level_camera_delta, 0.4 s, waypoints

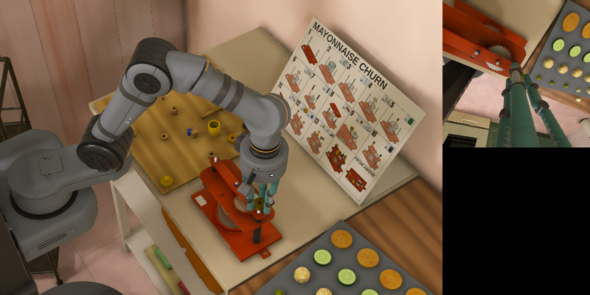R 93 1270 887, 0 100 0, 96 0 27, 27. Base. Camera 2265, 0 77 64, 100 0 0

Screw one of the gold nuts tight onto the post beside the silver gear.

R500510500500500500492
